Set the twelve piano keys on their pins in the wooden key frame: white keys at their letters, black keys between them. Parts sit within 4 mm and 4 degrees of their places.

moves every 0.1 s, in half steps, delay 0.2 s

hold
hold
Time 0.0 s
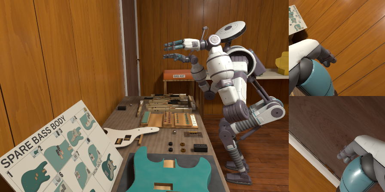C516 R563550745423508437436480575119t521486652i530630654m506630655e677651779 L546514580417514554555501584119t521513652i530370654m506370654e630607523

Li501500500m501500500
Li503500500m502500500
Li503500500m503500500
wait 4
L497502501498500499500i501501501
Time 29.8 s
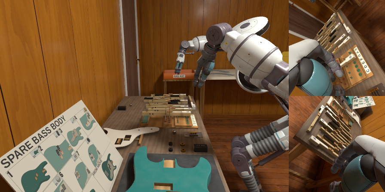C516 R576577706474596508470500405019t521538653i534578655m509578654e704514738 L567556489468594487501487401019t521462653i534422654m509422655e650559408

B494543511
B494543512
B495543512
B495543512
B495543511
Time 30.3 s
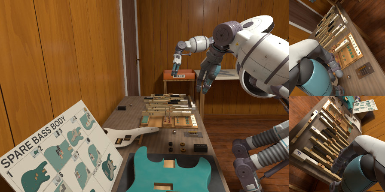C516 R564577679473596507474500403019t521538653i534578655m509578654e691514717 L564556462469594486506487401019t521462653i534422654m509422655e651559385

B495542511
B495541511
B495541511
B495540511
B495539510
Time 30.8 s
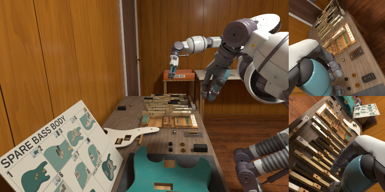C516 R553577652473596506478500402019t521538653i534578655m509578654e679514695 L563556435469594484510487401019t521462653i534422654m509422655e652559362

B495538510
B496537510
B496536510
B496535510
B496534509
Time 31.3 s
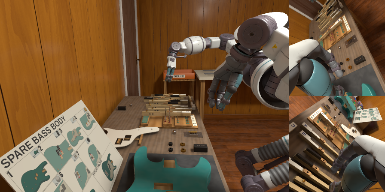C516 R545577627473596505482500402019t521538653i534578655m509578654e669514675 L563556411470594483513487402019t521462653i534422654m509422655e654559340

B496533509
B496531508
B496530508
B497528507
B497526507
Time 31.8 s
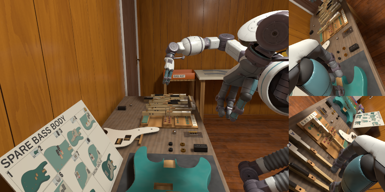C516 R538577605473596504485500401019t521538653i534578655m509578654e660514657 L563556389470594482517487402019t521462653i534422654m509422655e657559322

B497524507
B497523507
B497522506
B498520505
B498518504
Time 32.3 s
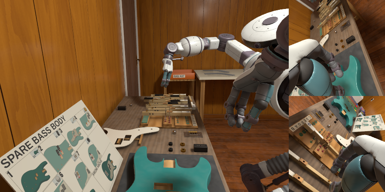C516 R533577587473596504488500401019t521538653i534578655m509578654e654514640 L564556372471594481519487403019t521462653i534422654m509422655e660559306

B498516504
B498514504
B499511503
B499509503
B499508502
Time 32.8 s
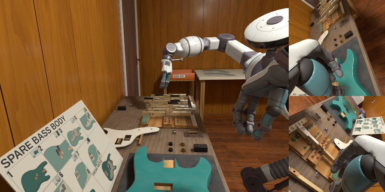C516 R531577577472596503489500401019t521538653i534578655m509578654e651514633 L565556362471594481521487403019t521462653i534422654m509422655e661559299

B499506502
B500504501
hold
hold
hold
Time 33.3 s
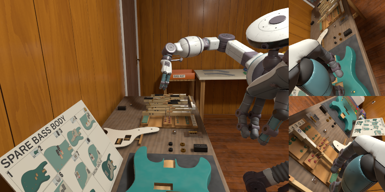C516 R530577572472596503490500400019t521538653i534578655m509578654e649514629 L565556357471594481521487403019t521462653i534422654m509422655e662559295

hold
hold
R501524498
R501552498
R501580498
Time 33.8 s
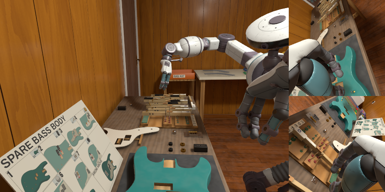C516 R530577572472596503490500400019t521538653i534578655m509578654e649514629 L565556357471594481521487403019t521462653i534422654m509422655e662559295

R500588500
R503588499
R503580499500502500500
R502568497
R502554497
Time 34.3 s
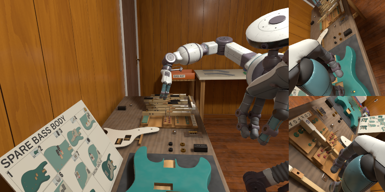C516 R530597572473596503490500401019t521538653i534578655m509578654e647520631 L565556358471594481521487403019t521462653i534422654m509422655e662559295

R501530498
R500510500
hold
hold
R497510501
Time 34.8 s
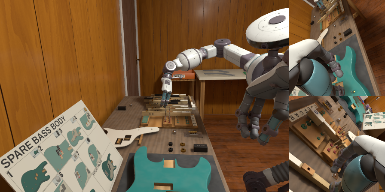C516 R530607571473596503489500401019t521538653i534578655m509578654e645523631 L565556358471594481521487403019t521462653i534422654m509422655e662559295

R497522501500498500500
R497530501
R498530499
R500526500
R500520500
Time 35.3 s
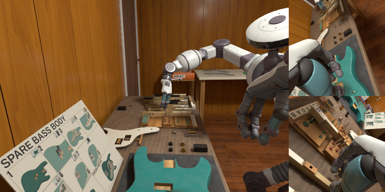C516 R530610571473596503490500400019t521538653i534578655m509578654e644524631 L565556357471594481521487403019t521462653i534422654m509422655e662559295

R500512500
hold
hold
hold
hold
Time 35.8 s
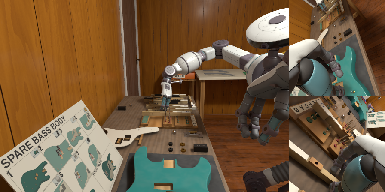C516 R530615571473596503490500400020t521538653i534578655m509578654e643525631 L565556357471594481521487403019t521462653i534422654m509422655e662559295

R500504500
R500508500
R500510500
R500508500
R500508500
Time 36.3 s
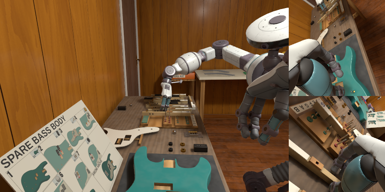C516 R530615571473596503490500400020t521538653i534578655m509578654e643525631 L565556357471594481521487403019t521462653i534422654m509422655e662559295

R500500500
hold
hold
hold
hold
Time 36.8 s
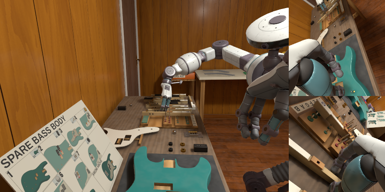C516 R530616571473596503490500400019t521538653i534578655m509578654e643526631 L565556357471594481521487403019t521462653i534422654m509422655e662559295

Ri499500500
hold
R500498500
hold
R500498500
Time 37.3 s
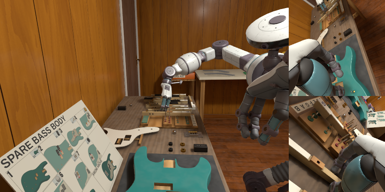C516 R530616571473596503490500400019t521538653i533578655m509578654e643526631 L565556357471594481521487403019t521462653i534422654m509422655e662559295

Ri501500500
hold
hold
Rt500503500i500498500m500498500
Rt500506500i500495500m500496500
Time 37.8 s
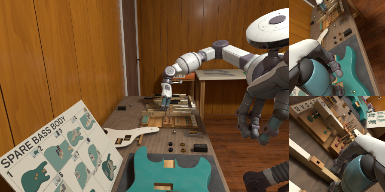C516 R530616571473596503490500400019t521538653i534578655m509578654e643525631 L565556357471594481521487403019t521462653i534422654m509422655e662559295

Rm500496500
Rt500500499i500495500m500496500
Rt500498500i500495500m500496500
Ri500495500m500501500
Ri500494500
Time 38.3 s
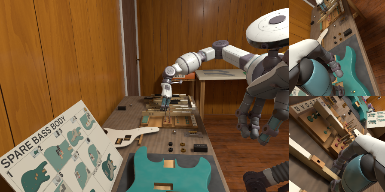C516 R530616571473596503490500400011t521542653i534573655m509574654e643525631 L565556357471594481521487403019t521462653i534422654m509422655e662559295

Rt501506498i499498499m500498499
Rt501513496i498497498m500494498
Rt502518494i498495497m500491497
R500492500i498493497
R500466500t502515496i499492497
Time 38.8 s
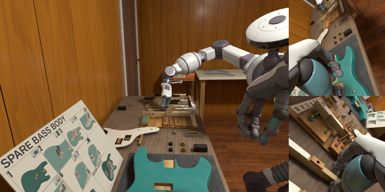C516 R530616571473596503490500400008t521542653i534570655m509572654e643525631 L565556357471594481521487403019t521462653i534422654m509422655e662559295

R500438500t502514496
R499412497
R497398486499500502500
R492394465498502506500
R484406443499504509500
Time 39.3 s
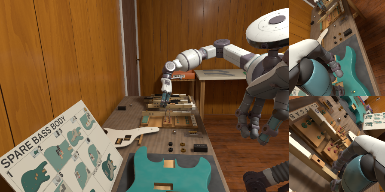C516 R530602571472596503490500400007t522543653i534570655m509571654e646521631 L565556358471594481521487403019t521462653i534422654m509422655e662559295

R475438417498506506500
R471474402497506501500
R468506405496504495500e432454465
R473526423496504492500
R483542451
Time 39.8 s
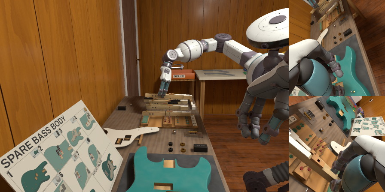C516 R525586555468595503486498401007t522543653i534570655m509571654e641512627 L565556357471594481521487403019t521462653i534422654m509422655e662559295

R493544475
R498528492497500501500
R501510498
hold
hold
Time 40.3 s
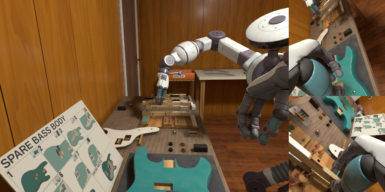C516 R521594543472596501484497401007t522543653i534570655m509571654e630509622 L565556358471594481521487403019t521462653i534422654m509422655e662559295

R502510508498498503500
R501518516494496505500
R503520514
R501516506
R498516499
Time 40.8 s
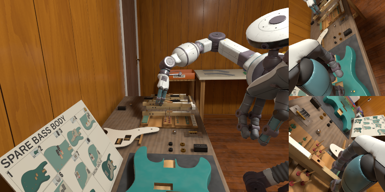C516 R521596545470595498486494401007t522543653i534570655m509571654e632514625 L565556357471594481521487403019t521462653i534422654m509422655e662559295

R499518497
R500516500
R502516501
R502514501
R500514500
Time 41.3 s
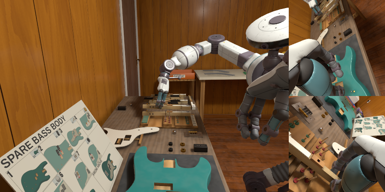C516 R521600545470595498486494401007t522543653i534570655m509571654e631516625 L565556357471594481521487403019t521462653i534422654m509422655e662559295

hold
hold
hold
hold
R500500500t500507498i499496498m499496498
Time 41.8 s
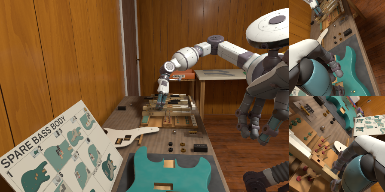C516 R521602545470595498486494401007t522543653i534570655m509571654e630516625 L565556357471594481521487403019t521462653i534422654m509422655e662559295

Rt499500500i500499500m500499500
Rt500499500i500501500m500501500
hold
Rt500500499i500501500m500502500
R500500500t500499500i500501500
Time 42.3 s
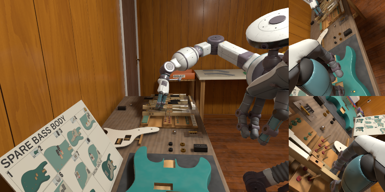C516 R521602545470595498486494401010t521541653i534571655m509571654e630516625 L565556357471594481521487403019t521462653i534422654m509422655e662559295

Rt500497500i500505500m500505500
Ri500506500
hold
hold
Rt500500501
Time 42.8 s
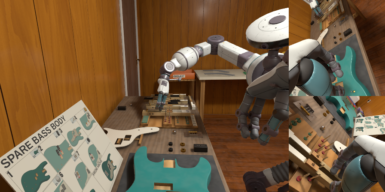C516 R521602545470595498486494401016t521539653i534575655m509576654e630516625 L565556357471594481521487403019t521462653i534422654m509422655e662559295

hold
R500490500
R500474500
R500470500
R500482500
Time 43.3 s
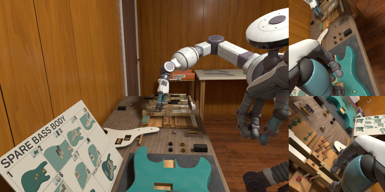C516 R521602545470595498486494401018t521538654i534578655m509577654e630516625 L565556357471594481521487403019t521462653i534422654m509422655e662559295

hold
R500500500
hold
R506492509
R513478524
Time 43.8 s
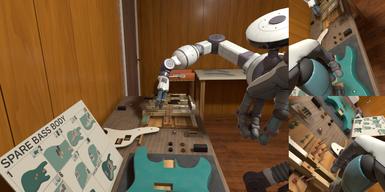C516 R521598545470595498486494401018t521539654i534578655m509577654e631515625 L565556357471594481521487403019t521462653i534422654m509422655e662559295

R526472547504500501500e549496514
R540480569510500502500e565500518
R549488587516500501500e576506521
R555496596521500498500
R558500603521500495500
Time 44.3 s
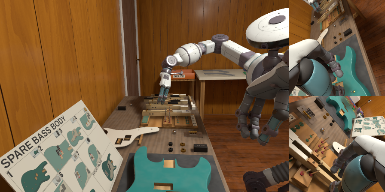C516 R526594554469595501486497401018t521539654i534578655m509577654e640515628 L565556357471594481521487403019t521462653i534422654m509422655e662559295

R558502606516498494500
R557504608505496496500
R557506608494496498500
R552518597487496501500
R542536580488496504500
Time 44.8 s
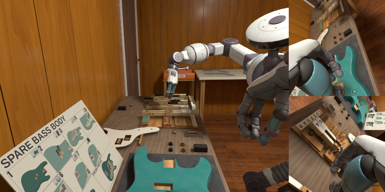C516 R541593580470595512488509401018t521539654i534578655m509577654e661524634 L565556357471594481521487403019t521462653i534422654m509422655e662559295

R529550557491496503500
R516554530
R506542512
R501520503
hold
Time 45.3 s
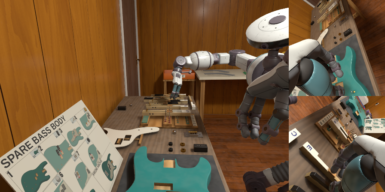C516 R550602597467594502492499400018t521539654i534578655m509577654e676542637 L565556358471594481521487403019t521462653i534422654m509422655e662559295

R500500500
hold
R499502497
R497504493500498500500
R497514493
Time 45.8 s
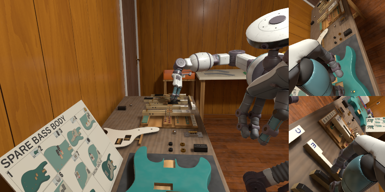C516 R550605598467595503492500400018t521539654i534578655m509577654e676543637 L565556357471594481521487403019t521462653i534422654m509422655e662559295

R498528496
R500536500
R502534501
R500524500
R500510500
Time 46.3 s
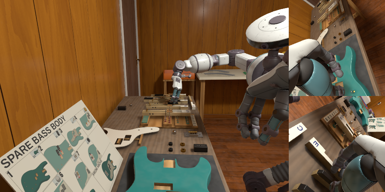C516 R550611597468595502493500400018t521539654i534578655m509577654e674542637 L565556357471594481521487403019t521462653i534422654m509422655e662559295

hold
hold
hold
Rt500505500i500496500m500497501
Rt500506500i500495500m500496501
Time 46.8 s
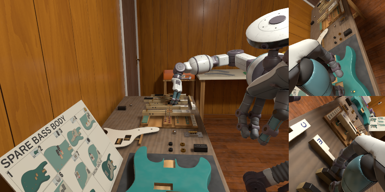C516 R550613597467594502493500400018t521539654i534578655m509577654e674542637 L565556357471594481521487403019t521462653i534422654m509422655e662559295

Rt500506500i499494500m500495500
Rt500506500i499494500m500494500
Rt500501500i500496500m500494500
Rt500503499i500498499m500499499
Rt501511496i499496498m499498497
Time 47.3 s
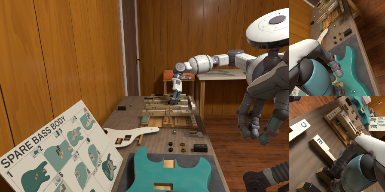C516 R550613597467594502493500400008t521544654i534572655m509572655e674542637 L565556357471594481521487403019t521462653i534422654m509422655e662559295

Rt502518494i498494498m499495497
Rt502521492i498490496m499491496
Rt502519493
R500484500
R500454500
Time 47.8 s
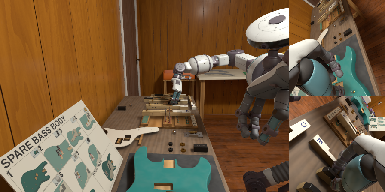C516 R550613597467595502493500400005t521546653i533571655m509572654e674542637 L565556357471594481521487403019t521462653i534422654m509422655e662559295

R499420494
R499394487
R497390462499500502500
R494402428499502504500
R490434396498502506500
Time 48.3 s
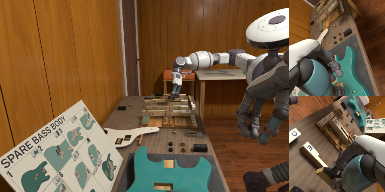C516 R550599596467595502493500400005t521546653i534571654m509572655e675541637 L565556358471594481521487403019t521462653i534422654m509422655e662559295

R487468374497502505500
R487492367495502504500
R487500364493502503500
R486500362493502503500
R486502362493502503500
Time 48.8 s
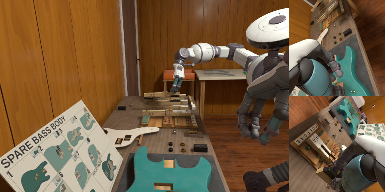C516 R547584570465594502490498400005t521546653i534571654m509572655e669529635 L565556357471594481521487403019t521462653i534422654m509422655e662559295

R488502363492502504500
R488502363494502508500
R490508371495502511500
R490518384496500512500
R493532412496500509500
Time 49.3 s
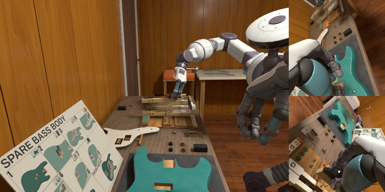C516 R544584535463593499488494401005t521546653i534571654m509572655e651510628 L565556357471594481521487403019t521462653i534422654m509422655e662559295

R495544443
R499542473
R498524492
hold
hold
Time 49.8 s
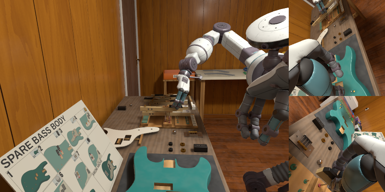C516 R542592515458591498487492401005t521546653i534571654m509572655e635496618 L565556357471594481521487403019t521462653i534422654m509422655e662559295

hold
R498506503497502498500
R498512506495504494500
R498514506
R498512503
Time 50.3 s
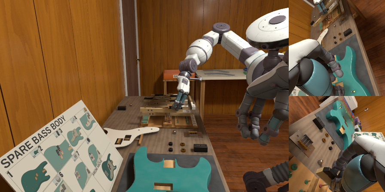C516 R541593515458591497487491401005t521546653i534571654m509572655e634497618 L565556357471594481521487403019t521462653i534422654m509422655e662559295

R500514500e492494494
R501518498
R501520498
R500524500
R500524500
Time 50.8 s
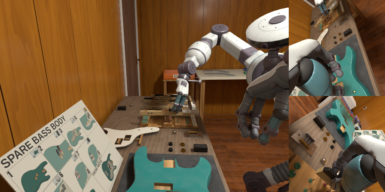C516 R541597516460592496486490402005t521546653i534571654m509572655e633499618 L565556357471594481521487403019t521462653i534422654m509422655e662559295

R500524500
R500526500
R500524500
R500514500
R500504500t503518494i498491497m499490495
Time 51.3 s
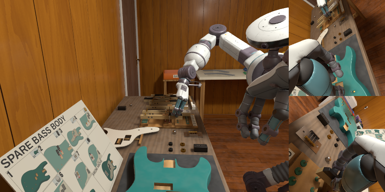C516 R541604516460592496486490402005t521546653i534571654m509572655e628499617 L565556357471594481521487403019t521462653i534422654m509422655e662559295

hold
hold
Rt501509498i499495499m500495498
Rt499500500i500499500m500500501
Rt500499500i500500499m500501500
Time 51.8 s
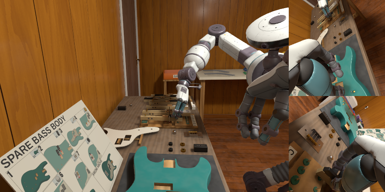C516 R541605516460592496486490402005t521546653i533571654m509571654e628499617 L565556357471594481521487403019t521462653i534422654m509422655e662559295

Ri500501500m500501500
Rt500500499m500501499
Ri500502500m500502500
Rt500495500i500505500m500505500
Rt500494500
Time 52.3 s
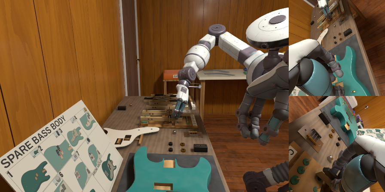C516 R541605516460591497486490402009t521543653i533573655m509573655e628499617 L565556357471594481521487403019t521462653i534422654m509422655e662559295

Rt500496500
hold
hold
hold
R500492500
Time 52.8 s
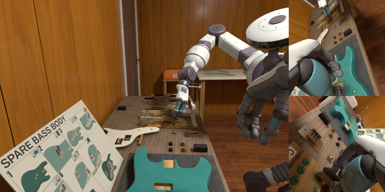C516 R541605516460591497486490402019t521538653i533577655m509578655e628499617 L565556357471594481521487403019t521462653i534422654m509422655e662559295

R500474500
R500470500
R500482500
R500496500
hold
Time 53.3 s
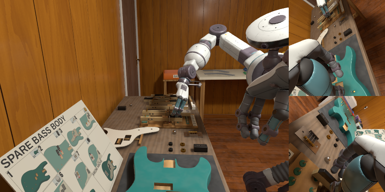C516 R541601516460591496486490402019t521538653i533578655m509578655e630499618 L565556357471594481521487403019t521462653i534422654m509422655e662559295

hold
R503478514
R506458531501500498500e548520526
R509458567502500494500e573548546
R512476598505500489500e580566550
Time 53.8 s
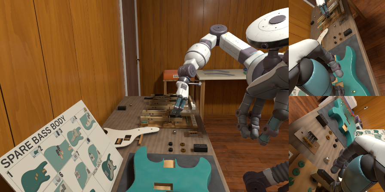C516 R541598517460592497485490402019t521538653i533578655m509578655e635501621 L565556357471594481521487403019t521462653i534422654m509422655e662559295

R515492622510502485500e578560542
R515498630516502484500e568538528
R515498630518502488500
R518500629517502493500
R521502631515502496500
